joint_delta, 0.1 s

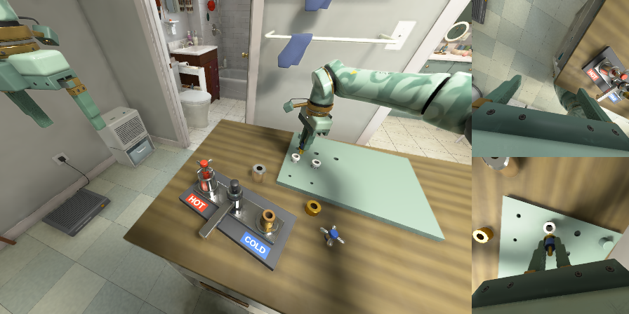R joints 114 24 -110 63 -104 100 -94, 627 -195 99, 0 -1 -100, 99 17 0, 18. L joints 150 64 -115 103 164 -134 87, 436 368 273, 0 0 -100, 0 -100 0, 110. Torso joints 262. Base. Camera 181 7 441, 73 6 -69, 8 -100 0

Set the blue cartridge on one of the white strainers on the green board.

R492489506502501492517482 B500500500
